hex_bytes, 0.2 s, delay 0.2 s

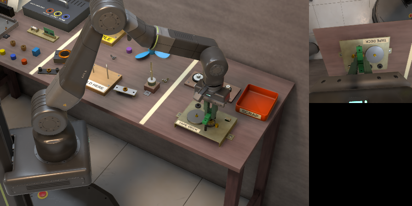R 164 1266 1231, 0 100 -1, -85 0 53, 15. Base. Camera 1341, -1 70 71, 100 2 0

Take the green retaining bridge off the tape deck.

8048007C1800800800FFF800800800
